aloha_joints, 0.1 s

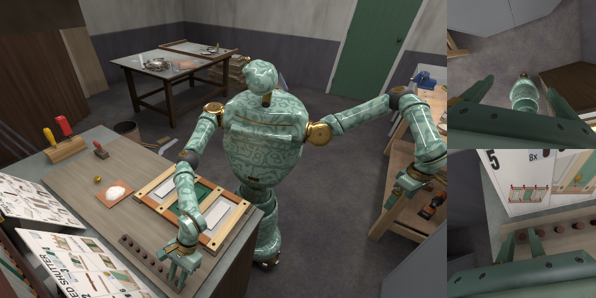R joints 89 4 -73 41 75 -89 78, 734 -116 67, 45 -11 -89, -25 -97 0, 28. L joints 41 131 -39 113 149 -92 67, 283 538 217, 0 0 -100, 70 -71 0, 110. Torso joints 284. Base. Camera 978 119 827, -75 -26 -61, -34 94 1
[0.711, 2.284, -0.684, 1.976, 2.603, -1.597, 1.167, 1.00, 1.546, 0.070, -1.271, 0.718, 1.312, -1.549, 1.365, 0.25, 0.284, 0.000, 0.000, 0.000]

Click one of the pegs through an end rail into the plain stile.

[0.711, 2.285, -0.684, 1.976, 2.603, -1.597, 1.167, 1.00, 1.531, 0.067, -1.275, 0.710, 1.298, -1.529, 1.359, 0.25, 0.284, 0.000, 0.000, 0.000]
